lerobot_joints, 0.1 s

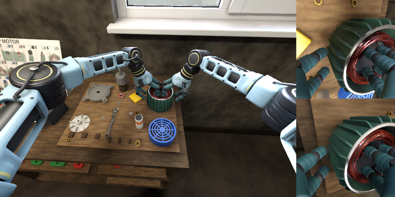R joints 83 23 -89 61 103 -72 -56, 592 -73 87, 0 38 -93, 0 93 38, 58, tips 19 -37 131, 19 37 131, -19 37 131, -19 -37 131. L joints 91 15 -104 56 -63 66 -56, 593 26 87, 0 -38 -93, -1 -93 38, 57, tips 19 36 131, 19 -37 131, -19 -37 131, -19 37 131. Torso joints 621. Base. Head 4 48. Camera 134 6 559, 67 5 -74, 7 -100 0
{"right_j1.pos": 83.2, "right_j2.pos": 23.2, "right_j3.pos": -88.9, "right_j4.pos": 60.6, "right_j5.pos": 103.4, "right_j6.pos": -72.3, "right_j7.pos": -56.0, "right_grip.pos": 52, "right_thumb_x.pos": 18.9, "right_thumb_y.pos": -37.3, "right_thumb_z.pos": 131.4, "right_index_x.pos": 18.6, "right_index_y.pos": 36.9, "right_index_z.pos": 131.2, "right_middle_x.pos": -18.6, "right_middle_y.pos": 36.5, "right_middle_z.pos": 131.0, "right_ring_x.pos": -18.6, "right_ring_y.pos": -36.7, "right_ring_z.pos": 131.0, "left_j1.pos": 90.8, "left_j2.pos": 14.9, "left_j3.pos": -103.8, "left_j4.pos": 55.7, "left_j5.pos": -63.3, "left_j6.pos": 65.7, "left_j7.pos": -56.0, "left_grip.pos": 51, "left_thumb_x.pos": 18.6, "left_thumb_y.pos": 36.4, "left_thumb_z.pos": 130.7, "left_index_x.pos": 18.6, "left_index_y.pos": -36.6, "left_index_z.pos": 131.0, "left_middle_x.pos": -18.6, "left_middle_y.pos": -36.6, "left_middle_z.pos": 131.0, "left_ring_x.pos": -18.6, "left_ring_y.pos": 36.7, "left_ring_z.pos": 131.0, "t1.pos": 620.8, "forward.pos": 0.0, "left.pos": 0.0, "turn_left.pos": 0.0, "pan.pos": 4.2, "tilt.pos": 47.8}

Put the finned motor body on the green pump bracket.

{"right_j1.pos": 83.2, "right_j2.pos": 23.2, "right_j3.pos": -88.9, "right_j4.pos": 60.6, "right_j5.pos": 103.4, "right_j6.pos": -72.3, "right_j7.pos": -56.0, "right_grip.pos": 46, "right_thumb_x.pos": 18.9, "right_thumb_y.pos": -32.3, "right_thumb_z.pos": 131.4, "right_index_x.pos": 18.6, "right_index_y.pos": 31.9, "right_index_z.pos": 131.2, "right_middle_x.pos": -18.6, "right_middle_y.pos": 31.5, "right_middle_z.pos": 131.1, "right_ring_x.pos": -18.6, "right_ring_y.pos": -31.7, "right_ring_z.pos": 131.0, "left_j1.pos": 90.8, "left_j2.pos": 14.9, "left_j3.pos": -103.8, "left_j4.pos": 55.8, "left_j5.pos": -63.4, "left_j6.pos": 65.7, "left_j7.pos": -56.0, "left_grip.pos": 45, "left_thumb_x.pos": 18.6, "left_thumb_y.pos": 31.4, "left_thumb_z.pos": 130.7, "left_index_x.pos": 18.6, "left_index_y.pos": -31.6, "left_index_z.pos": 131.0, "left_middle_x.pos": -18.6, "left_middle_y.pos": -31.6, "left_middle_z.pos": 131.0, "left_ring_x.pos": -18.6, "left_ring_y.pos": 31.7, "left_ring_z.pos": 131.0, "t1.pos": 620.8, "forward.pos": 0.0, "left.pos": -0.1, "turn_left.pos": 0.0, "pan.pos": 4.2, "tilt.pos": 47.8}
